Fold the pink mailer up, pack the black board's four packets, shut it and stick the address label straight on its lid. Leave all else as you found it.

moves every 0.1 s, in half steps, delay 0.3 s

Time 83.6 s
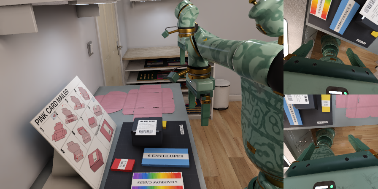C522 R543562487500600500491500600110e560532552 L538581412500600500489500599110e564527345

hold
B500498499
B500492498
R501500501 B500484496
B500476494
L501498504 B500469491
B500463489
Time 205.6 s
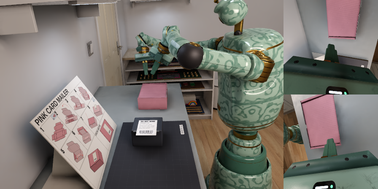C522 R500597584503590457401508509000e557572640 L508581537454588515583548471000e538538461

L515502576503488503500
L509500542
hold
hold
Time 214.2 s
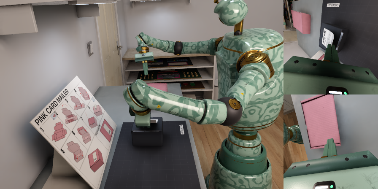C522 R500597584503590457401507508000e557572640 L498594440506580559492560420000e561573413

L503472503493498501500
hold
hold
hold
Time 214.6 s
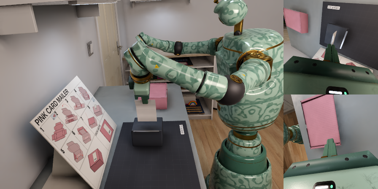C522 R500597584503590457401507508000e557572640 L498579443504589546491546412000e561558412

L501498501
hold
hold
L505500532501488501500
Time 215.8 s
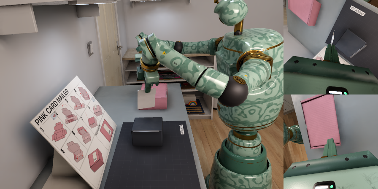C522 R500597584503590457401508508000e557572640 L500579472485588544526547416000e562561412

L517504620503448503500
L518502619503448503500
L520502620504450501500
L520502617504452501500
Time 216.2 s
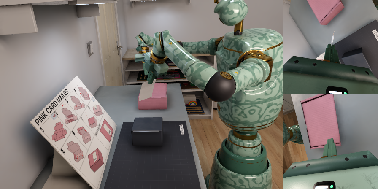C522 R500597584503590457401508509000e557572640 L503580499468587537556549434000e551557423

L520504617501452501500
L520504617501456501500
L520504617503460503500
L519506612501466501500
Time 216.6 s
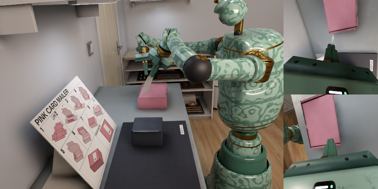C522 R500597584503590457401508509000e557572640 L506580526455586523576551460000e540544447

L518506604501474501500
L516506589501482501500
L513504566501490501500
L507502535
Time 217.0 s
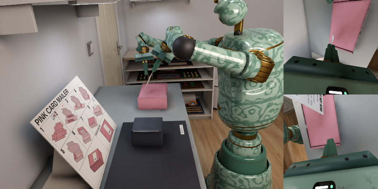C522 R500597584503590457401508508000e557572640 L509582551449585509584552483000e539535478

L503500508501498499500
hold
hold
L496514501
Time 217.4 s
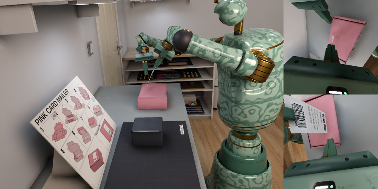C522 R500597584503590457401507508000e557572640 L511583564447585506584553489000e540534489

L493530504
L494538503
L500538500
L511536497
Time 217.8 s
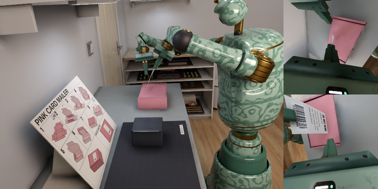C522 R500597584503590457401507509000e558572640 L511585564448585506584553490000e540536489

R501500496 L524534496
R498514479 L531544494
R497528458 L534550494
R495542439 L531550494
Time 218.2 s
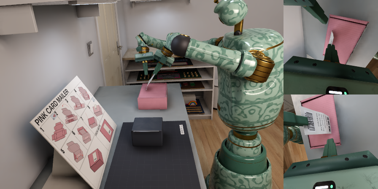C522 R500597584503590457401507509000e557572640 L512594564448585506584553490000e538540489

R495548434 L524544496
R497544443 L514526497
R500536460
R501528479 L496494501
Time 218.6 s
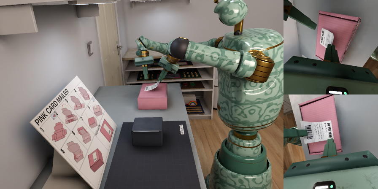C522 R499604573503590457401508508000e554577634 L518604563448585506584553490000e538544490

R501516493 L492490503500500500516
R500508500 L500488500
L511486497500502500512
L524482496
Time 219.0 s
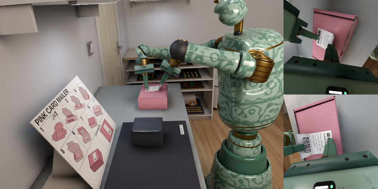C522 R499612566503590457401508508000e553581630 L518606563448585506584553490000e537544490

L532476493
L538456481501496499500
R503502500 L539438463504494496503
R507492499501502501500 L529446425510488490500
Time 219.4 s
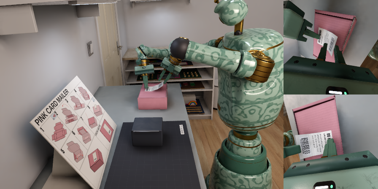C522 R499612566503590457401507509000e553581630 L522602562448585507584553489024e539540490

R516482498501504504500 L514462391514482486512e499476381
R540484494502504510500 L507472375518480484500e504492359
R558496492502504513500 L506476371517478483512e514504349
R544512495 L507476375517478483500
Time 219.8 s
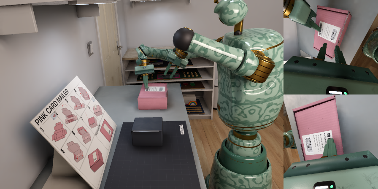C522 R500611566502590457401506510000e554580632 L529591551451587508587549498038e540530473

R518522498 L505478381515480484512
R503518500 L502482398514484486500
R501504499500500500500 L501486422511486489507
R507494499 L502492458
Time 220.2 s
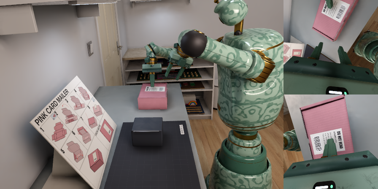C522 R509611565495591458401500512000e559583638 L531586523460590514591538518062e547533440

R516482498 L501498487
R537484497
R554496494 L500500500
R540512494
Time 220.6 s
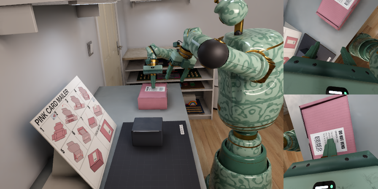C522 R510611565495591458401500512000e559582639 L532584509464592518591531527070e553536428

R516522498
R503518500
hold
hold
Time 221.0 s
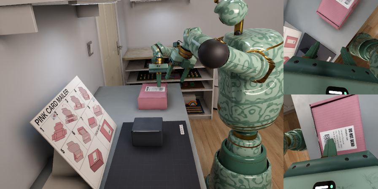C522 R518612564494591458401499512000e562584642 L532584509464592517591531527070e553536428

R504476510501504499500
R507446527504508499510
R513436555509516503507
R521442582511522503517
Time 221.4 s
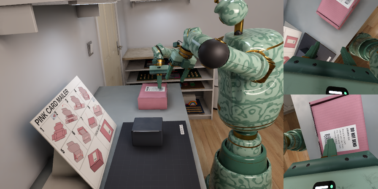C522 R518611565494591458401500513000e562582643 L532584509464592517591530527070e553536428

R524450596513526501500
R522454597516526501530
R522456595516524501500
R522458589514524500517
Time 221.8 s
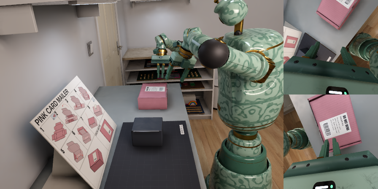C522 R522598581487593467404496529023e570571653 L532584509464592517591530527070e553536428

R519464575511522500500
R516472558508516500510
R509484531506508500500
R502496510
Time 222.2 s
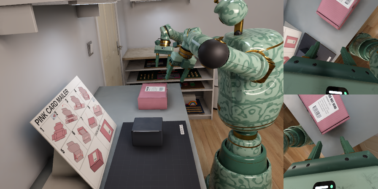C522 R526589600481596479411492545060e581562661 L532584509464592517591530527070e553536428

hold
hold
hold
hold
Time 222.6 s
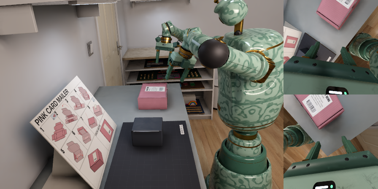C522 R527587604480596482413491548070e584561663 L532584509464592517591530527070e553536428

hold
hold
hold
hold
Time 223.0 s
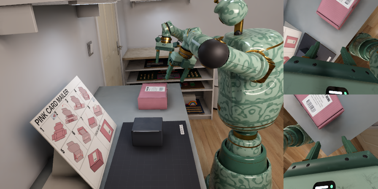C522 R527587604480596482413491548070e584561663 L532584509464592517591531527070e553536428

hold
hold
hold
hold
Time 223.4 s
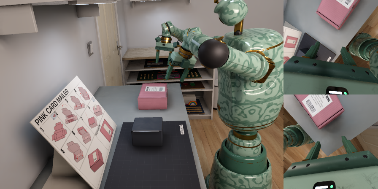C522 R527587604480596482413491548070e584561663 L532584509464592517591531527070e553536428

done
